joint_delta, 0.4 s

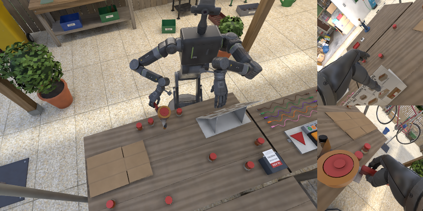R joints 2 63 -21 134 21 -103 104, 327 -380 130, 7 4 -100, 48 -88 0, 16, tips 16 39 123, 24 70 125, 4 70 123, -9 32 72, -19 33 76. L joints 91 11 -61 91 52 -108 65, 504 -9 421, 0 0 -100, -100 0 0, 96, tips 15 12 123, 21 -106 124, 4 -106 125, -13 -107 122, -28 -104 102. Torso joints 376. Base. Camera 1069 -350 1281, -54 -1 -84, 7 100 -5

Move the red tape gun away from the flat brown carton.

R469517516517501516516485t503525487i499487496m500488496r500500501l502500499 L500500500501500499500500 B500500500
